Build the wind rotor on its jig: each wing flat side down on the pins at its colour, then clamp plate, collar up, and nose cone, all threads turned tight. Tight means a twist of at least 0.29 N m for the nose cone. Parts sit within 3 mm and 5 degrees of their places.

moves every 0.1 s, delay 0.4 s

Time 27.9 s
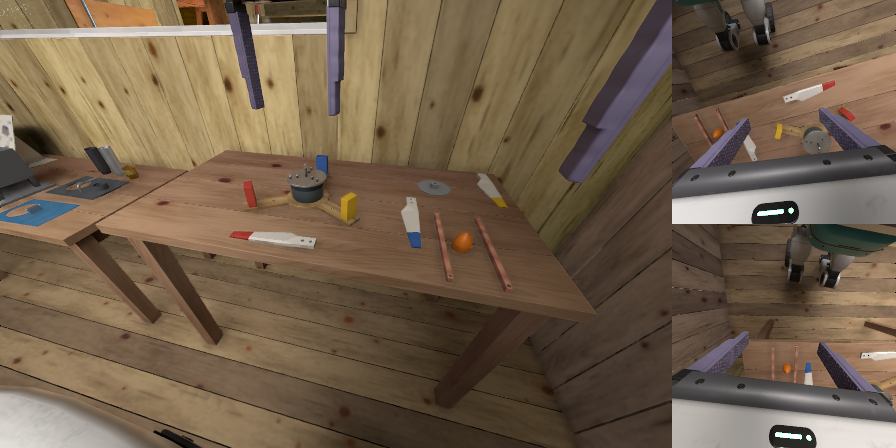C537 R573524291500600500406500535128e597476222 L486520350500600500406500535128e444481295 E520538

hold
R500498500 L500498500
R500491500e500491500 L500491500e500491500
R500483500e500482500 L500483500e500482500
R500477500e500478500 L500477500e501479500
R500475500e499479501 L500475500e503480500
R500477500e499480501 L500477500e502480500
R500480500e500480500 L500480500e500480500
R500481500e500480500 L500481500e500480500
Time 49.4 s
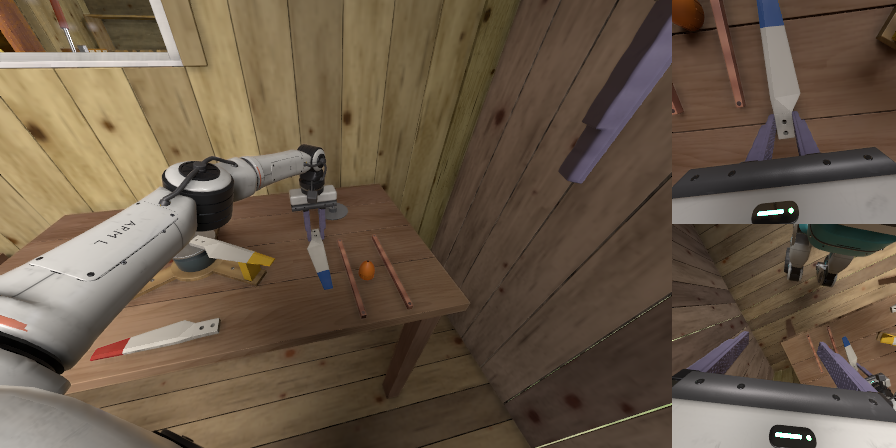C537 R573524291500600500406500535128e597476222 L487622388500600500403500476030e453543322 E520538

L500482500
hold
hold
hold
hold
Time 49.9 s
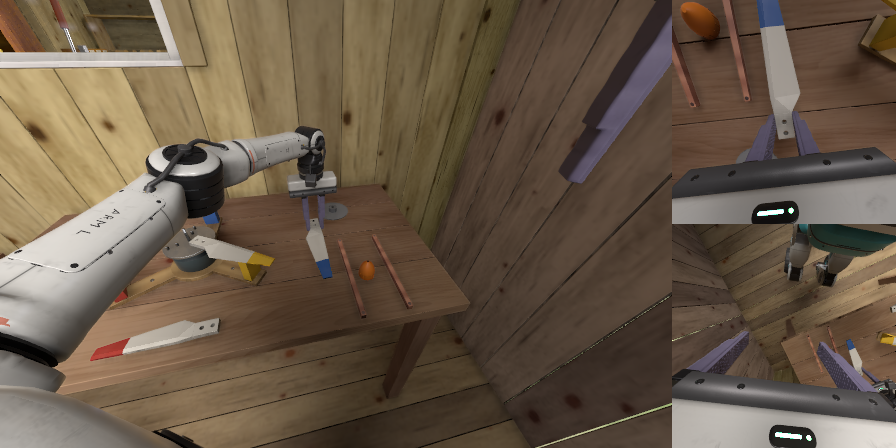C537 R573524291500600500406500535128e597476222 L487610388500600500403500476030e451537322 E520538

L494498499500494500500
L487496498500487500500
L480494497500480499500
L475493496499474499500
L473492496499472500500e473488496
L472492496499472500500
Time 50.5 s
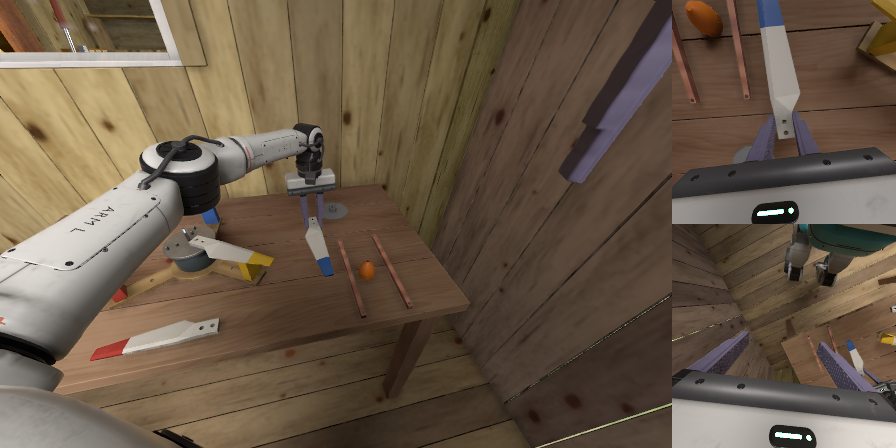C537 R573524291500600500406500535128e597476222 L484609388500600500406500467030e447536322 E520538

L473492496500471500500
L472492496500471500500
L472492496499472500500
L473492496499471500500
L473492496500471501500
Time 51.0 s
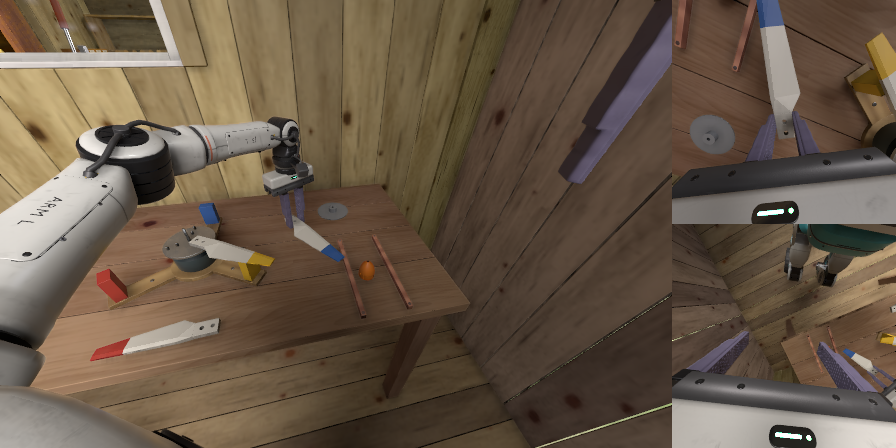C537 R573524291500600500406500535128e597476222 L469605385500600500436500424030e432530320 E520538

L473492496500472501500
L473492496500472500500
L473492496500471500500
L472492496499471500500
L473492496500471500500
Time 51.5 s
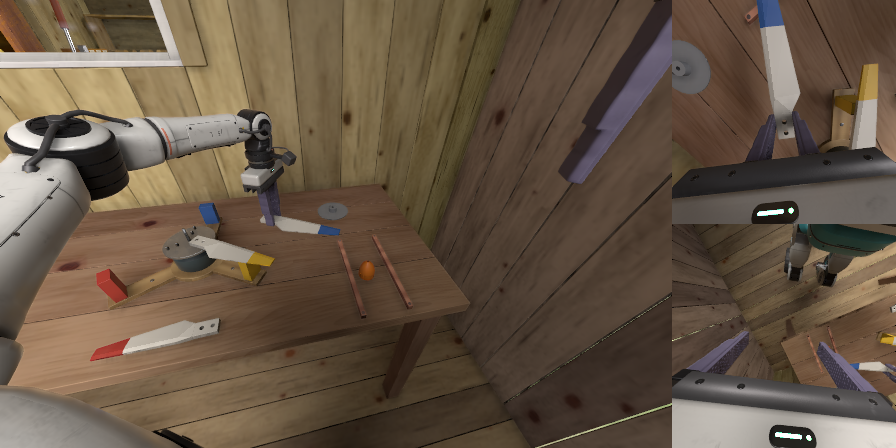C537 R573524291500600500406500535128e597476222 L454601383500600500485500401030e420527317 E520538

L473493496500471500500e484493490
L472492496500472500500
L473492497500472500500
L473493496500471500500
L472492496500471500500
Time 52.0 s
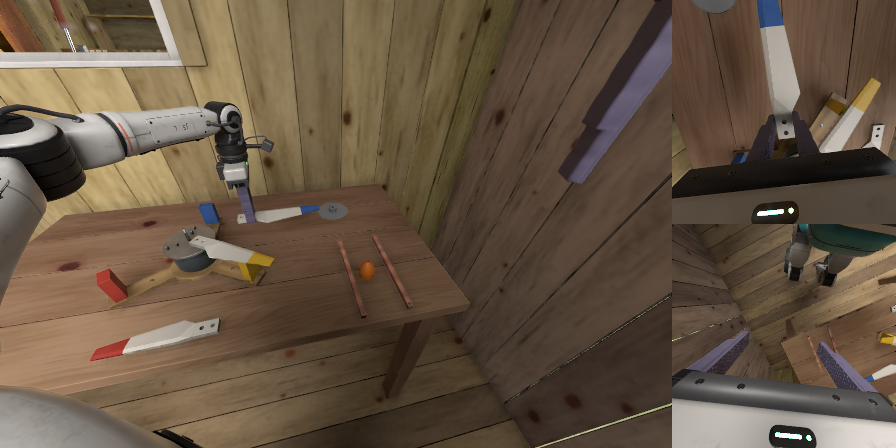C537 R573524291500600500406500535128e597476222 L438597381500600500541500409030e410525312 E520538

L472492496500472500500
L473492497500472500500
L473492496500471500500
L472492496500471501500
L472492496500472501500
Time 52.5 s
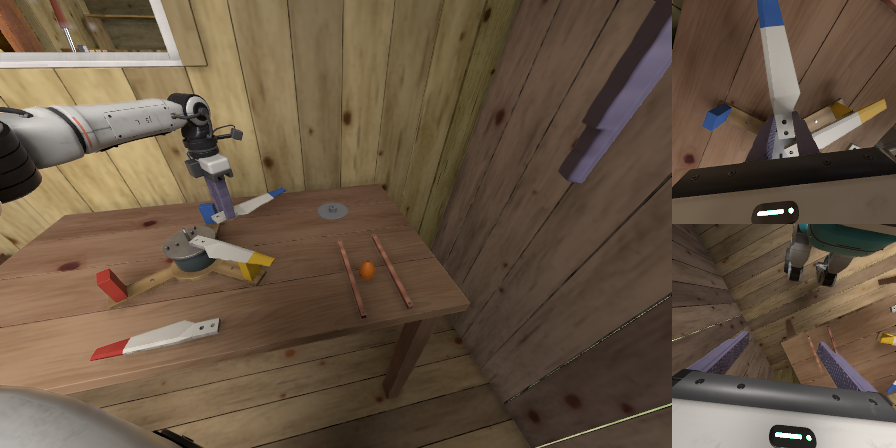C537 R573524291500600500406500535128e597476222 L423592379500600500583500444030e402524307 E520538

L473494496500472500500
L475497497500473500500
L480501498500479500500
L486503498500485500500
L492502499500492501500
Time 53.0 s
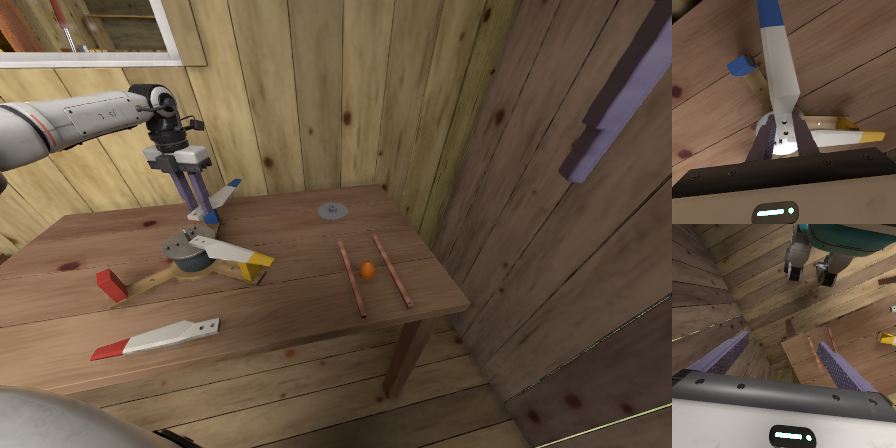C537 R573524291500600500406500535128e597476222 L408588377500600500600500496030e396524303 E520538

hold
hold
hold
hold
hold
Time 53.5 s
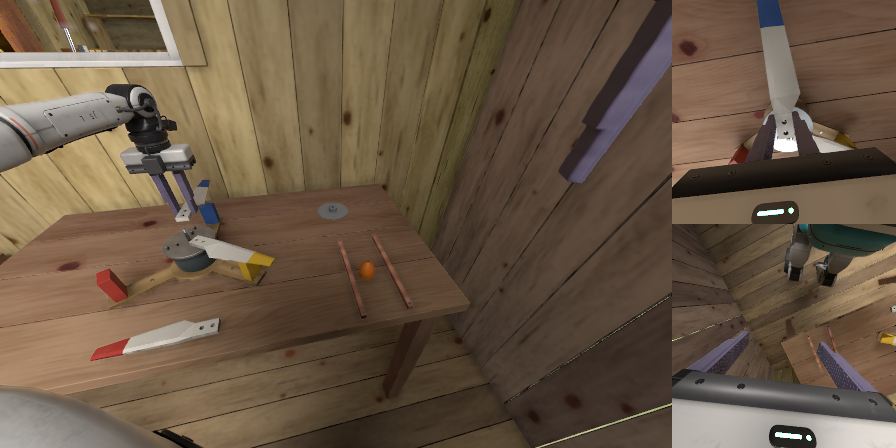C537 R573524291500600500406500535128e597476222 L401589376500600500598500520030e395525301 E520538

L500511500e499500499
L500522500500499499500
L500523500
L500519500501500500500
L500513500
L500509500e498507500
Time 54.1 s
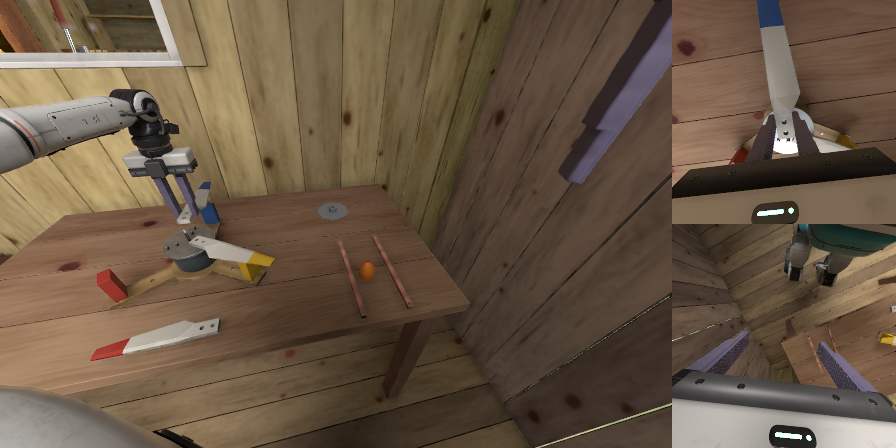C537 R573524291500600500406500535128e597476222 L401594376500600499598500520030e394526302 E520538

L500508500e498508500
L500508500
L500505500
hold
hold
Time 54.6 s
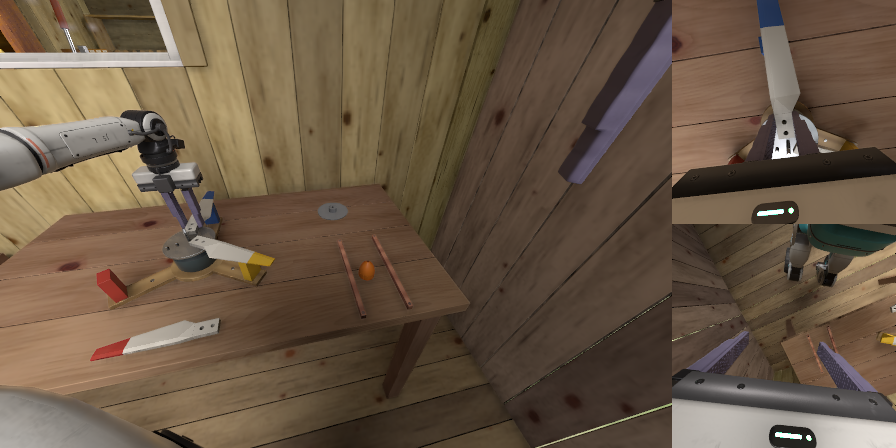C537 R573524291500600500406500535128e597476222 L401601376500600500598500521030e393529301 E520538

L500502500500500500522
hold
hold
hold
hold
hold
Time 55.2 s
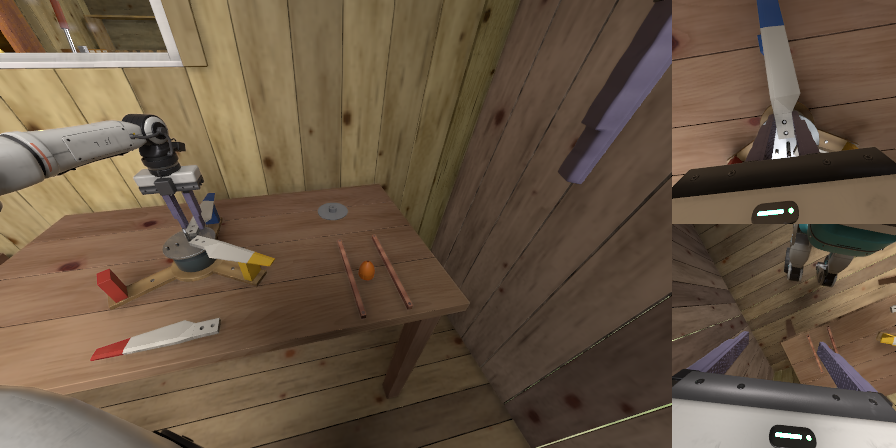C537 R573524291500600500406500535128e597476223 L401602376500600500598500521030e393530301 E520538

L500498500
L500488499
L502477496500503500508
L506471486500510500500
L511472475500517500500
L515481465500523500500
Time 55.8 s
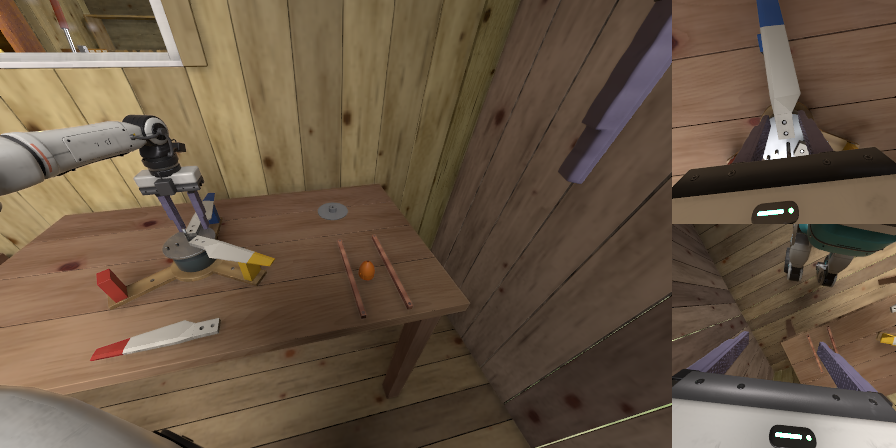C537 R573524291500600500406500535128e597476222 L401602376500600500598500521052e393529301 E520538

L518491458499528500500
L519500454499531500500
L520506454499531500500
L520513455499530500500
L519519457499529500500
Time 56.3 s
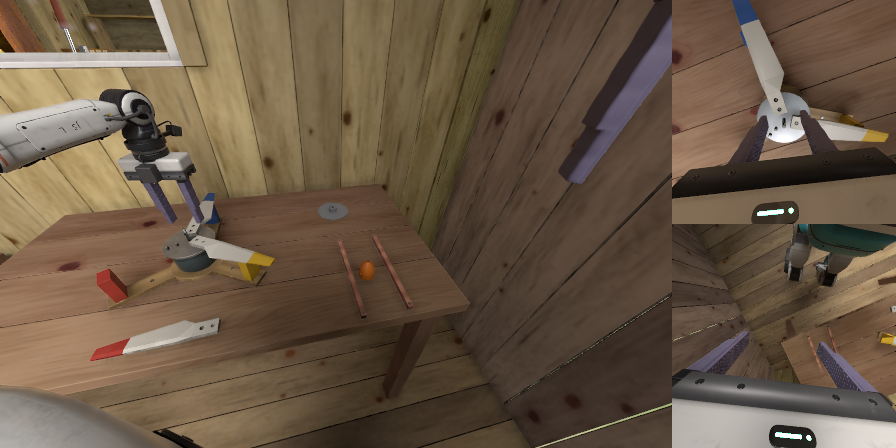C537 R573524291500600500406500535128e597476223 L407589363500600501600500491060e383530290 E520538

L518524458498528499500
L518526460498527499500
L517528460499527499500
L517529461499526500500e494516480
L516528464499524500500
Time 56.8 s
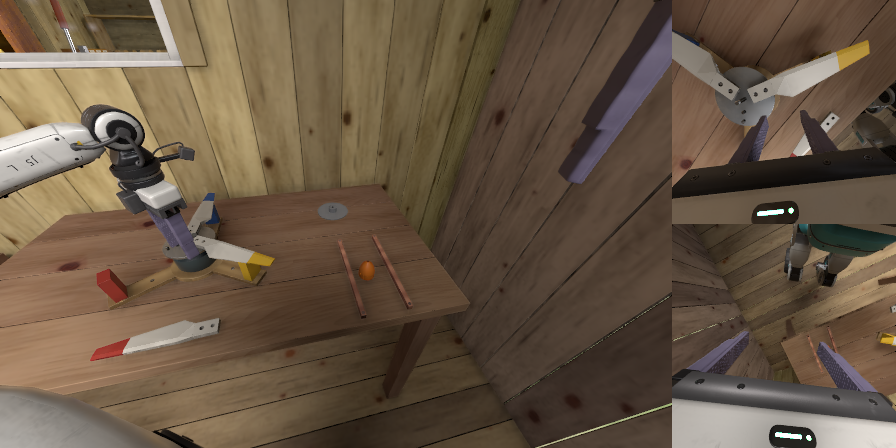C537 R573524291500600500406500535128e597476223 L417595339499600501579501438060e374539276 E520538

L515525468499522499500
L511520474499517499500
L508513482499512500500
L504507491499506500500
L501502497
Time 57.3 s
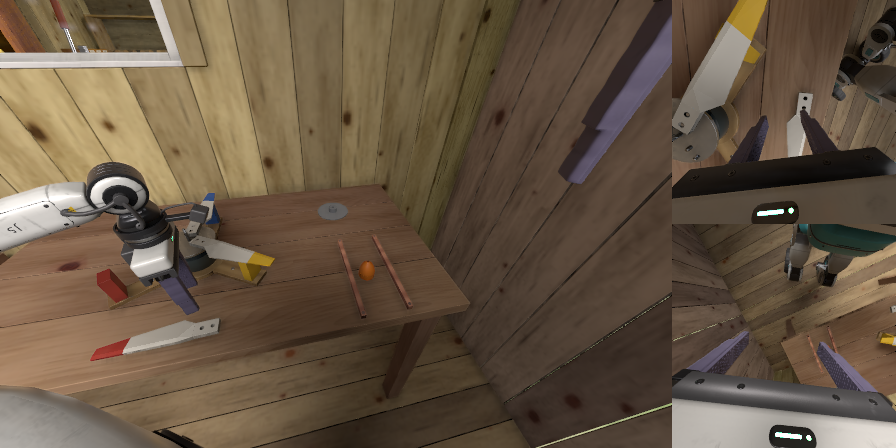C537 R573524291500600500406500535128e597476222 L427610318500600501540501408060e371547267 E520538

hold
hold
L500507501
L499515500
L499517500e499494501
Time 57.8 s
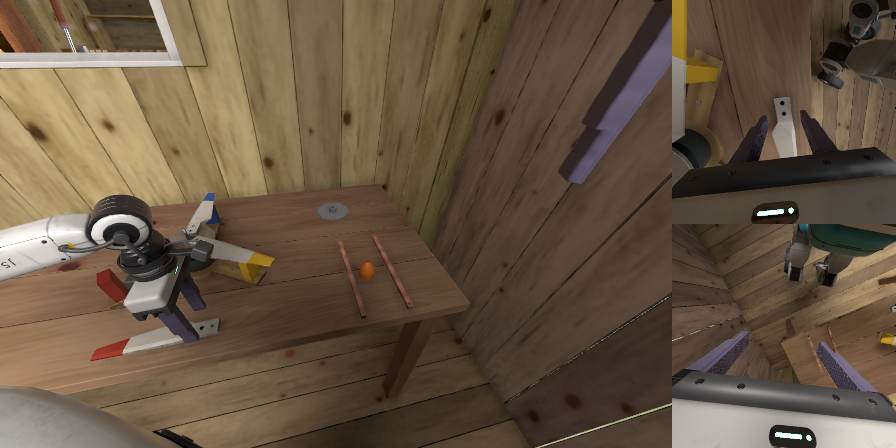C537 R573524291500600500406500535128e597476222 L429615311500600500525500403060e370548265 E520538

L500514500501500500460
L500508500500500500460
L500503500500500500460
hold
L500500500500500500465
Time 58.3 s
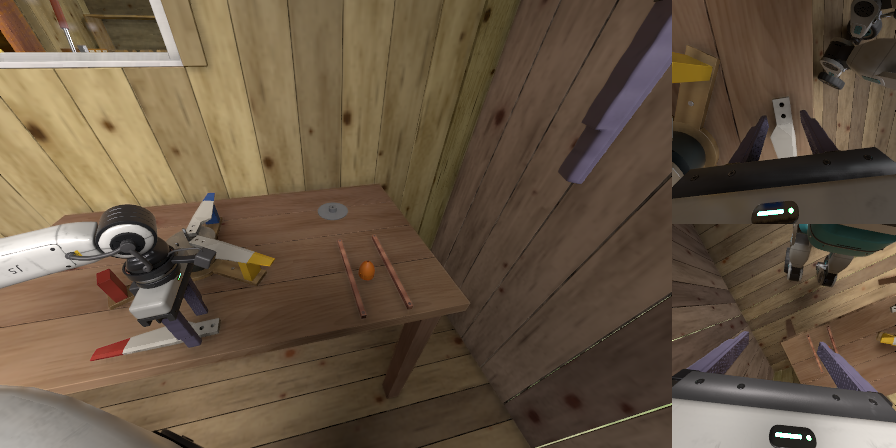C537 R573524291500600500406500535128e597476222 L429621311500600500525500403060e370546265 E520538

hold
L500500500500500500490
L500500500500500500490
L500498500500500500490
L500489500
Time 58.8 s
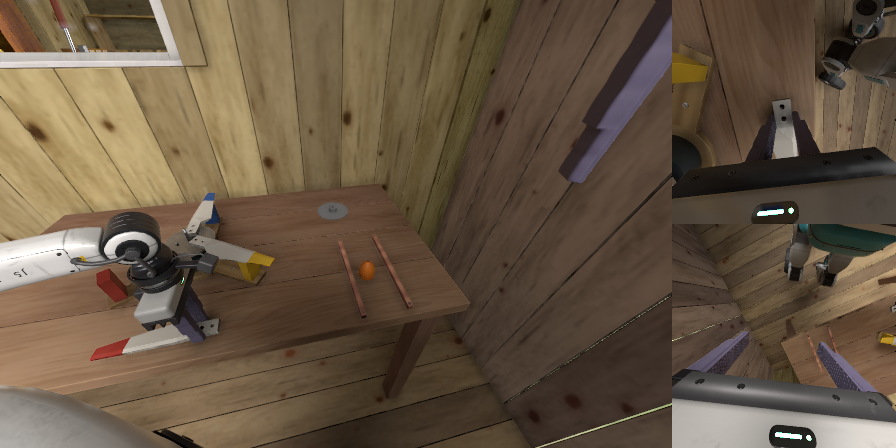C537 R573524291500600500406500535128e597476222 L429622311500600500525500403030e370546266 E520538

L500479500
L500473500
L500472500
L500482500
hold
hold
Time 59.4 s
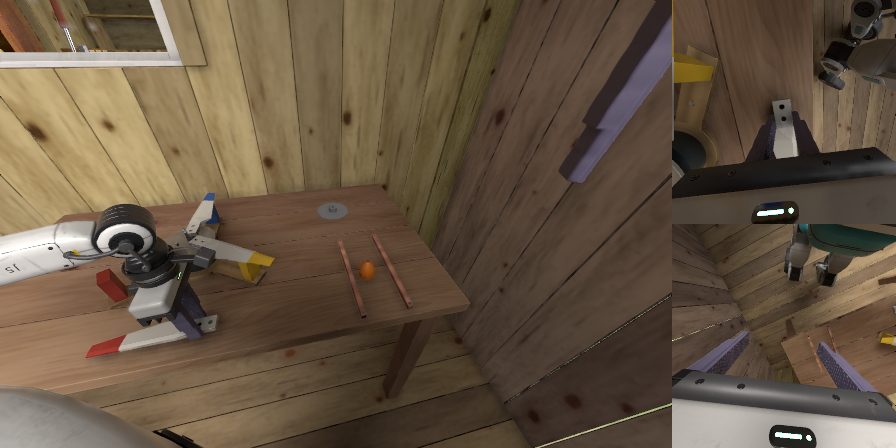C537 R573524291500600500406500535128e597476222 L429616311500600500525500403030e370546265 E520538

hold
hold
L493495509500497500500
L484489519500494500500
L477483528500492500500
L472479534501489501500
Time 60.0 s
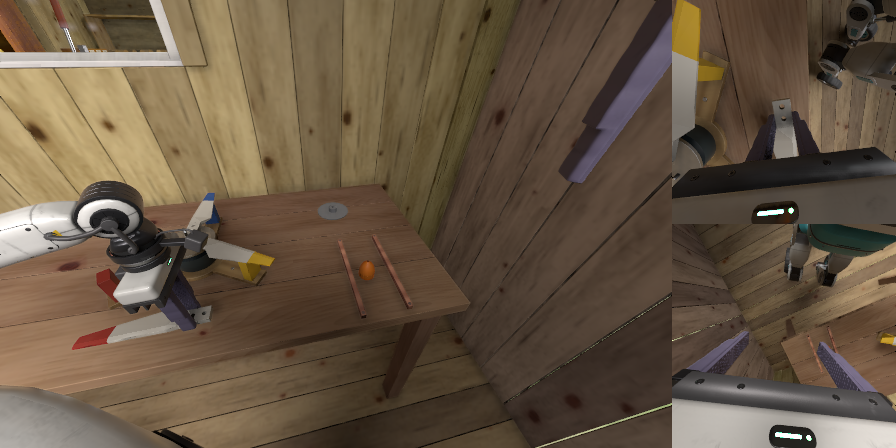C537 R573524291500600500406500535128e597476222 L429610311500600500525500403030e370546265 E520538

L469478537501488501500
L468478538500488501500
L468478538500488501500
L468478538501488501500
L469479538501488501500
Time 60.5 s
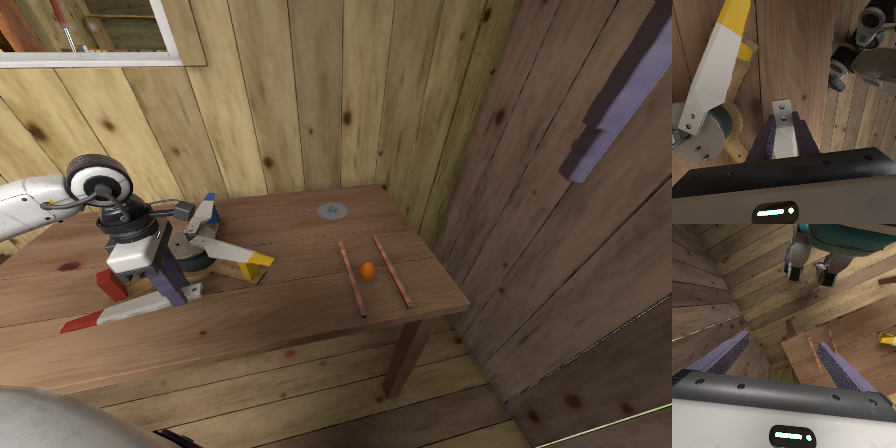C537 R573524291500600500406500535128e597476222 L418602325501600500540500408030e371544268 E520538

L470482536500488501500
L475490530500490501500
L481499522501493501500
L490502512
L497501503
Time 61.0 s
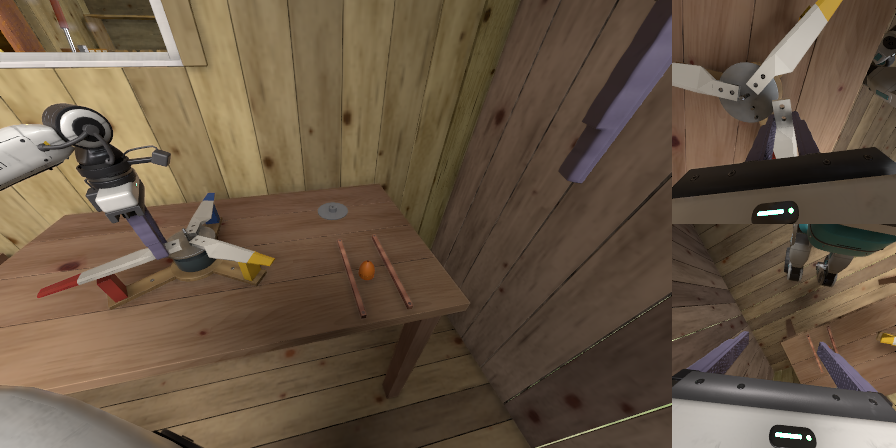C537 R573524291500600500406500535128e597476222 L401590346501600500560499420030e375538279 E520538

hold
L500500500
L500502500
L500511500
L500520500
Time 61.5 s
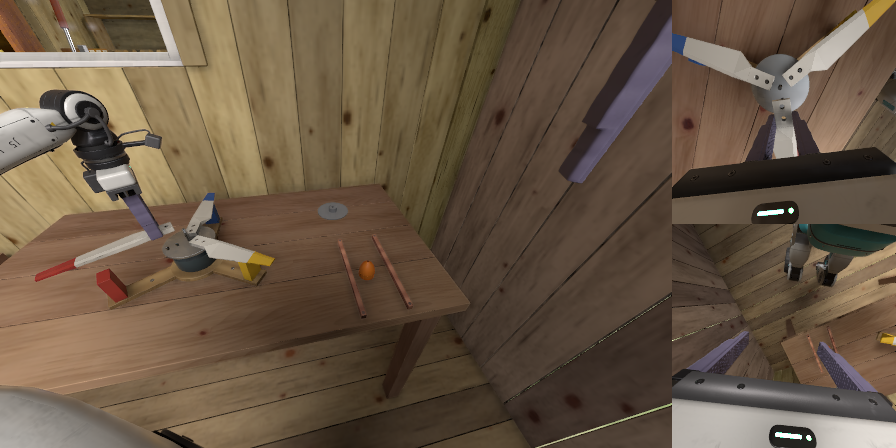C537 R573524291500600500406500535128e597476222 L394588354500600500566500425030e377536282 E520538

L500522500
L500519500500499500500
L500513500
L500510500
L500509500
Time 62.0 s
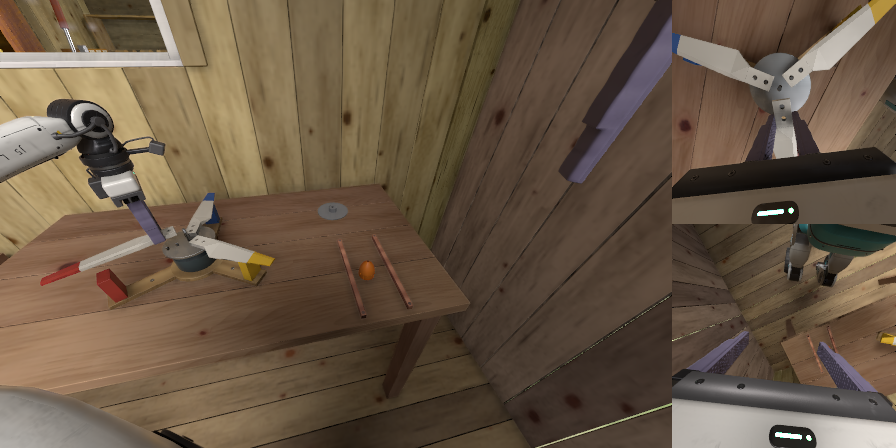C537 R573524291500600500406500535128e597476222 L394594354500600500566500425030e377538281 E520538

L500508500
hold
L500501500
hold
hold
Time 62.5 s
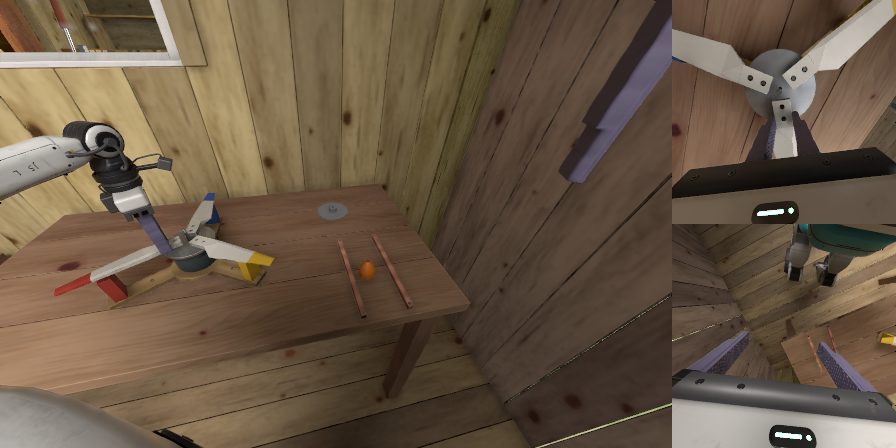C537 R573524291500600500406500535128e597476222 L394601354500600500567500426030e376538281 E520538

L500501500500500500523
hold
hold
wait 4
L500500500
L500495500
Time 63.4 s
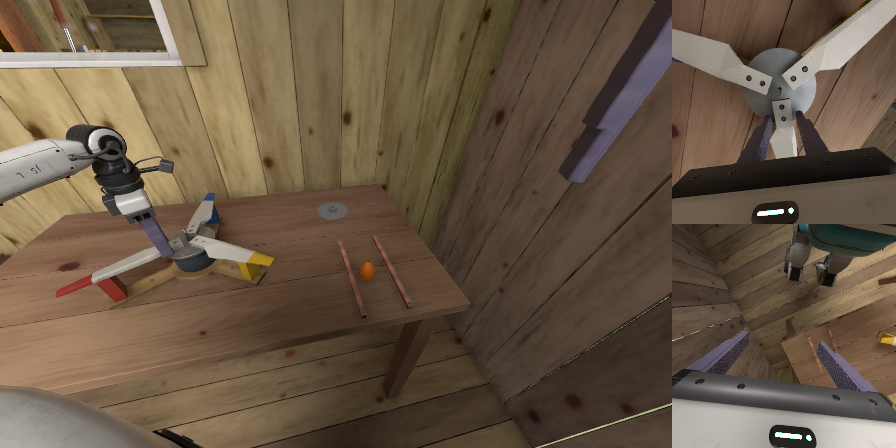C537 R573524291500600500406500535128e597476222 L394602354500600500567500426053e376538281 E520538

L500486500
L500475500
L500467500
L500467500
L500474500
L500483500
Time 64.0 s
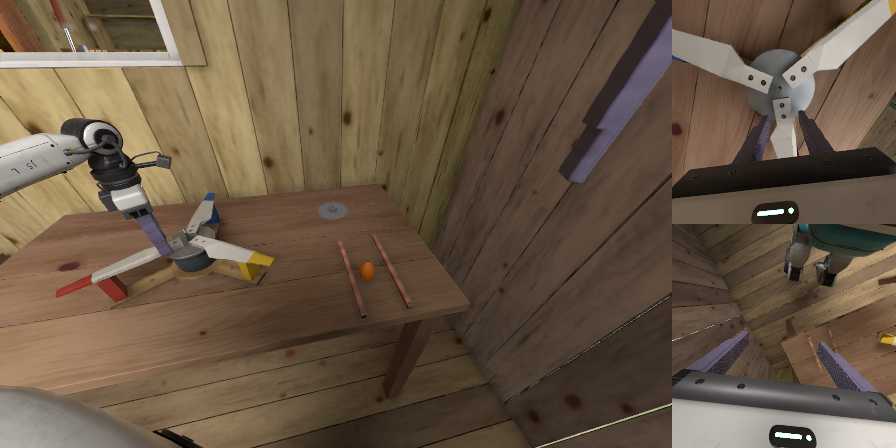C537 R573524291500600500406500535128e597476222 L394596354500600500567500426053e376538281 E520538

hold
hold
hold
hold
B501500500
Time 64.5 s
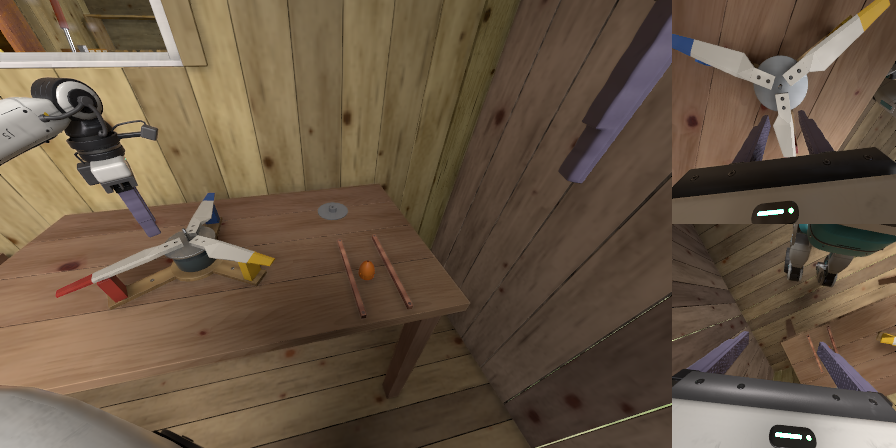C537 R573524291500600500406500535128e597476222 L394584354500600500567500426053e377536283 E520538

B509500497
B522500493
B536500488
B548499484
B555499482
B557499481
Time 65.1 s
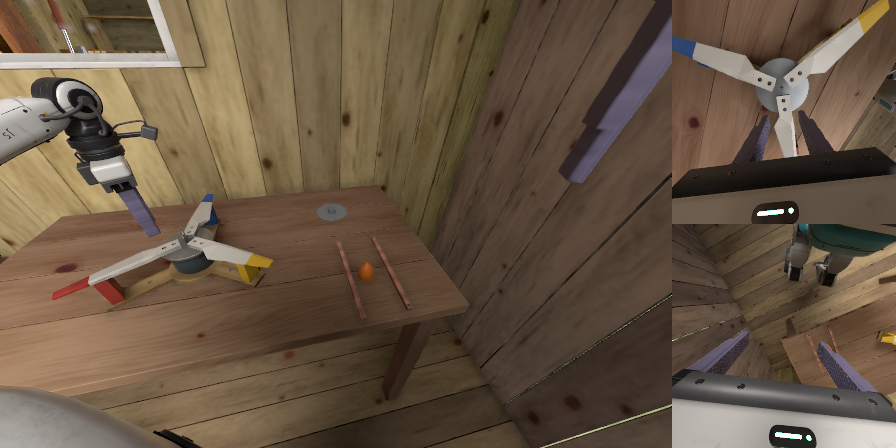C537 R573524291500600500406500535128e597476223 L394584354500600501567500426053e378536283 E520538

B554499482
B546499484
B535500488
B521500493
hold
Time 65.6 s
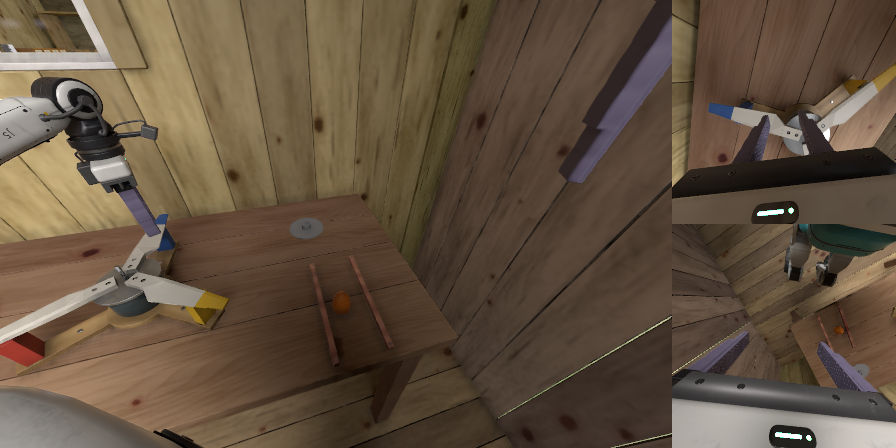C538 R573524291500600500406500535128e597476222 L394584354500600500567500426053e377536282 E520538

hold
B500500500
E512505
E535516
E558526
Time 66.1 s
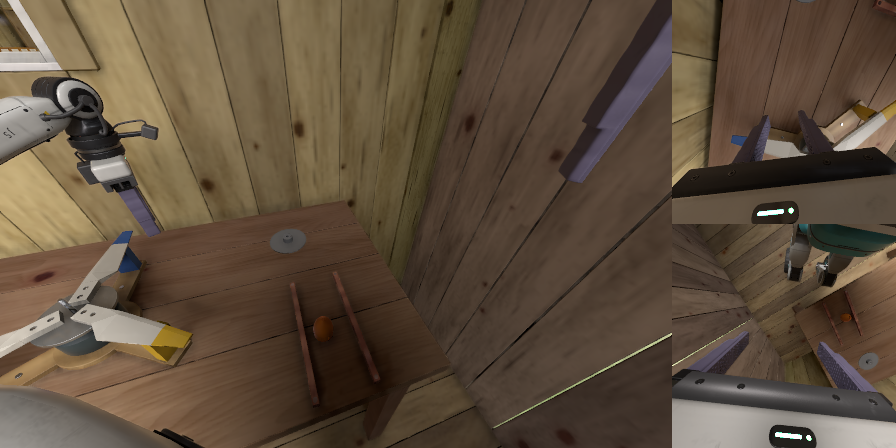C537 R573524291500600500406500535128e597476223 L394584354500600500567500426053e378536283 E520538

E565528
E549521
hold
hold
hold
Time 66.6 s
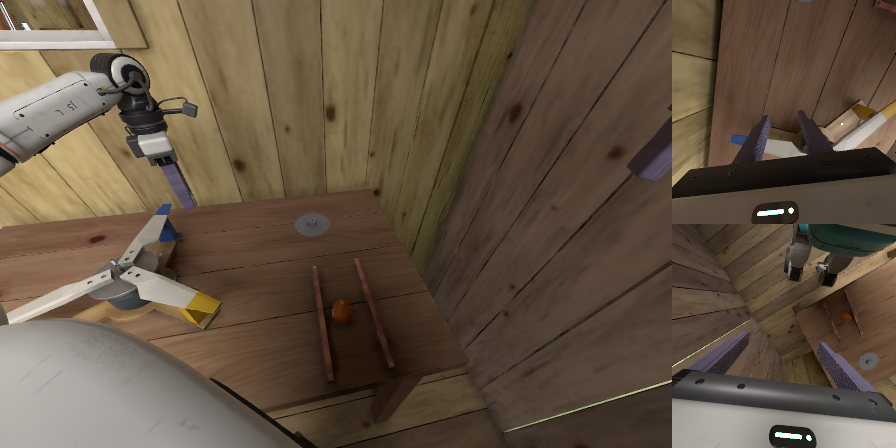C542 R584522277500600500415500553128e594474205 L421582373500600500551500414053e391534307 E532543

hold
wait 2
L512505501500501500507
L525510503
L537514505500502501500
L545516506500503500500
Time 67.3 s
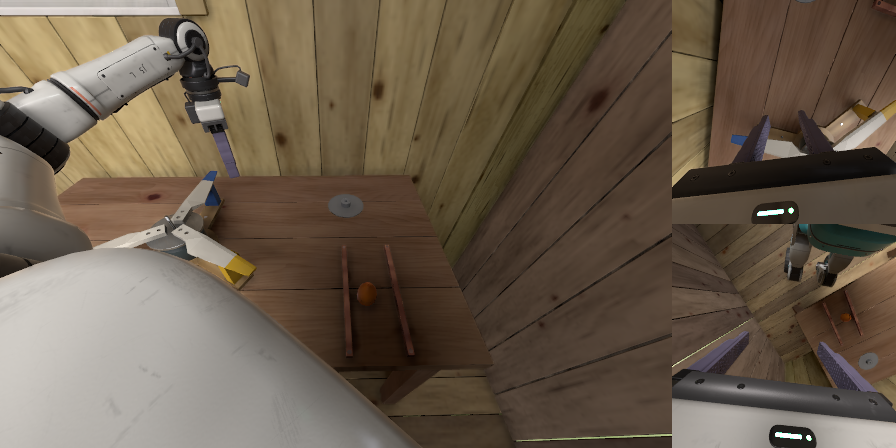C545 R588521270500600500420500560128e591473197 L434581381500600500543500410053e398533318 E537545

L549518506500503500500
L549518506500503500500
L549518506500503499500
L549518506500503499500
L548518507500503500500
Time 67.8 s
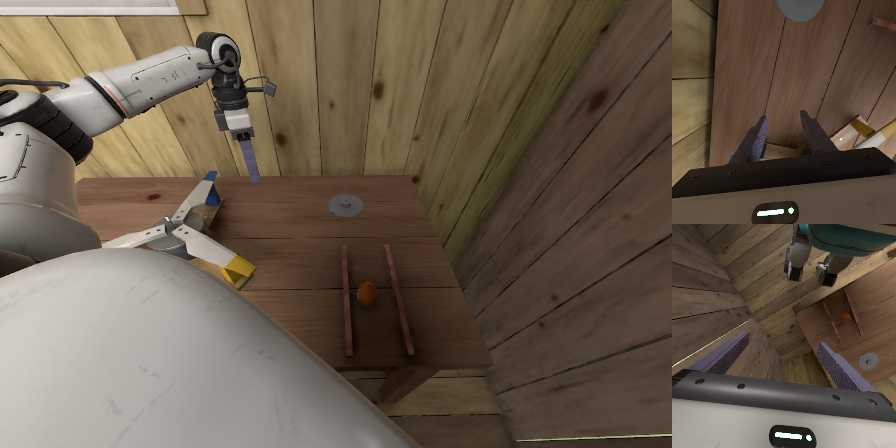C545 R589521270500600500420500560128e591473197 L452588383500600500539500408060e409531326 E537545

L548518507501503500500e537500514
L549518506501503499500e540501513
L549518506501503499500e541503510
L548518506501503500500
L546517506500503500500
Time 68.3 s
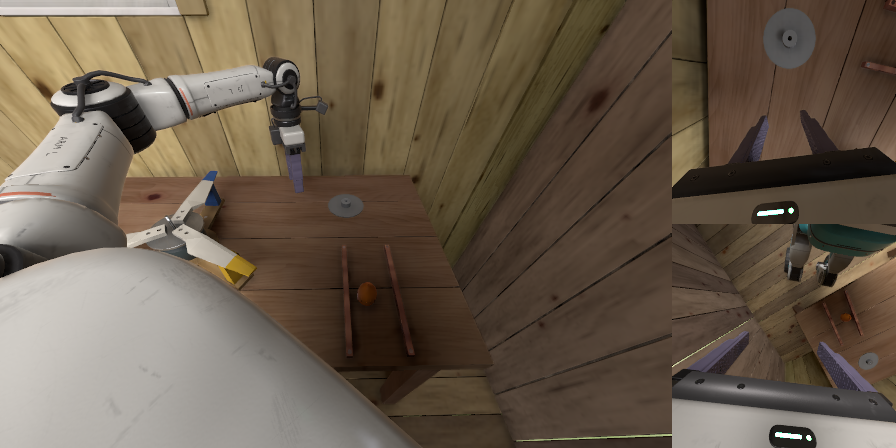C545 R588521270500600500420500560128e591473197 L480599387499600499534499406060e429531336 E537545

L538514505500502499500
L528510504501501499500
L514505502
hold
hold
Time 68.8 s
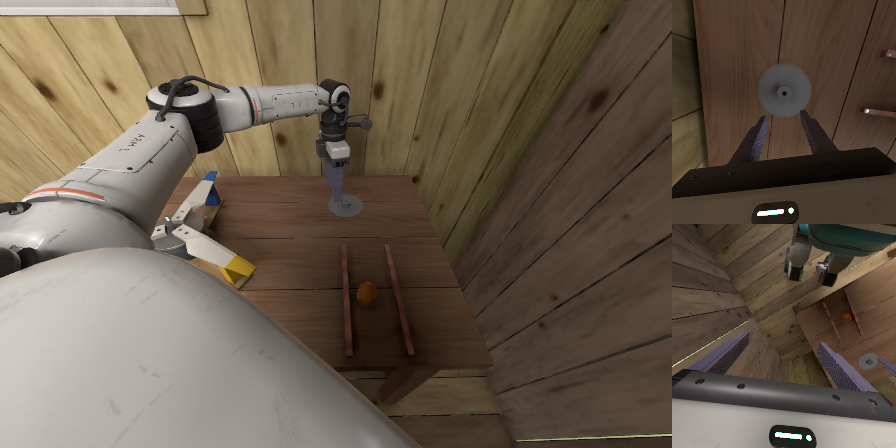C545 R588521270500600500420500560128e591473197 L506608390499600499529499404060e453535339 E537545

hold
hold
L500508500
L500517500
L500519500
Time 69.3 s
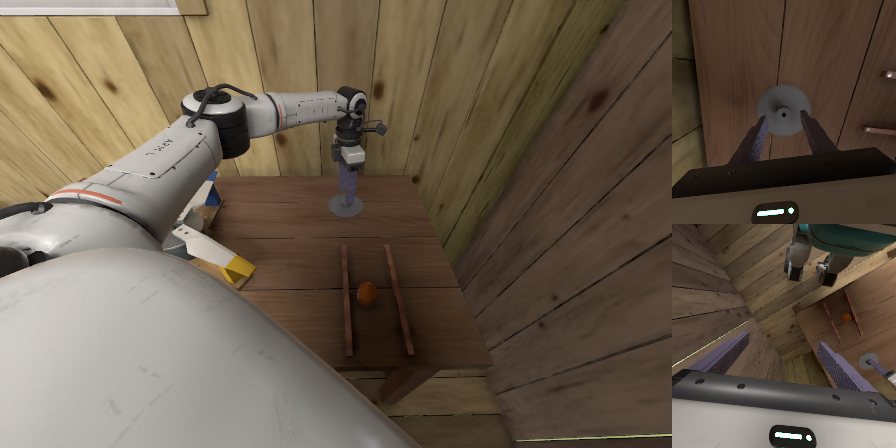C545 R588521270500600500420500560128e591473197 L511610390500600500528500404060e457536339 E537545

L500516500500500500460
L500510500500500500460
L500504500500500500460
hold
L500500500500500500460
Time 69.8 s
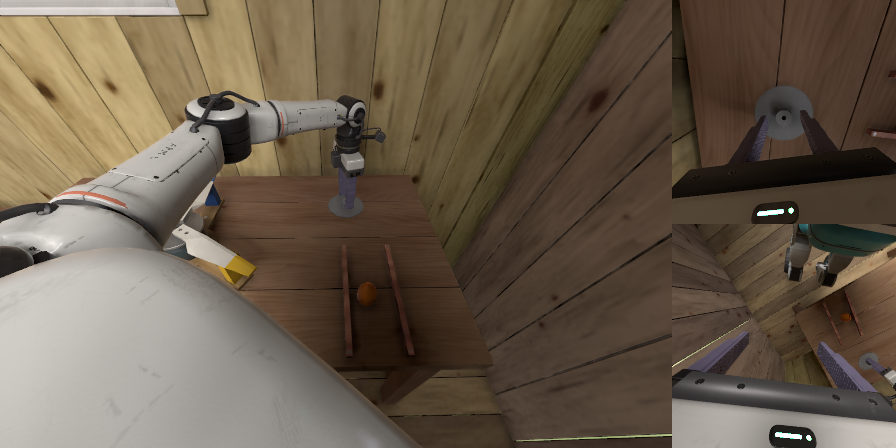C545 R588521270500600500420500560128e591473197 L511617390500600500528500404060e458539339 E537545

hold
L500498500
L500489500
L500478500
L500471500
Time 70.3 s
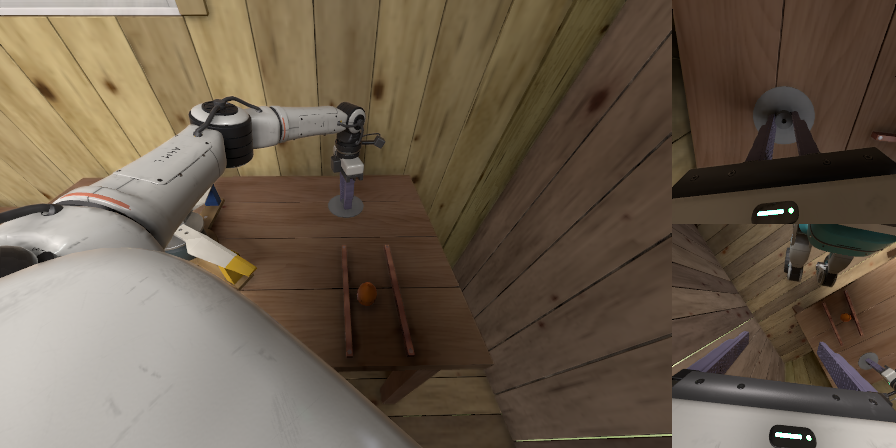C545 R588521270500600500420500560128e591473197 L511619391500600500528500404030e458540339 E537545

L500472500
L500482500
hold
hold
hold
